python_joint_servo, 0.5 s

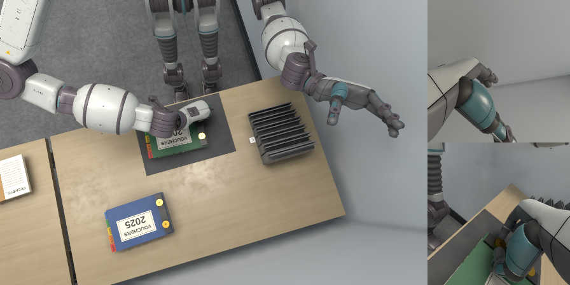R joints 54 42 -86 111 81 -50 -50, 381 2 44, -2 3 -100, -32 95 3, 8, tips 24 36 132, 26 76 135, 9 54 91. L joints 2 12 5 130 114 31 -3, 574 372 523, 81 -17 56, -22 -97 2, 119, tips 21 14 152, 30 -130 154, 6 -130 154. Torso joints 568. Base. Camera 703 12 1189, -19 3 -98, 13 99 1
right.servo_j([0.936, 0.736, -1.500, 1.939, 1.409, -0.872, -0.880])
right.gripper.move(0.008)
right.move_thumb(0.024, 0.036, 0.132)
right.move_index(0.026, 0.076, 0.135)
right.move_middle(0.009, 0.054, 0.091)
left.servo_j([0.034, 0.212, 0.092, 2.267, 1.985, 0.541, -0.056])
left.gripper.move(0.119)
left.move_thumb(0.021, 0.014, 0.152)
left.move_index(0.030, -0.130, 0.154)
left.move_middle(0.006, -0.130, 0.154)
torso.move(0.568)
base.move(0.000, 0.000, 0.000)

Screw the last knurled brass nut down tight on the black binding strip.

right.servo_j([0.890, 0.772, -1.475, 1.993, 1.244, -0.800, -0.637])
right.gripper.move(0.000)
right.move_thumb(0.027, 0.059, 0.122)
right.move_index(0.031, 0.055, 0.124)
right.move_middle(0.009, 0.054, 0.083)
left.servo_j([0.035, 0.212, 0.091, 2.267, 1.984, 0.541, -0.055])
left.move_thumb(0.021, 0.013, 0.152)
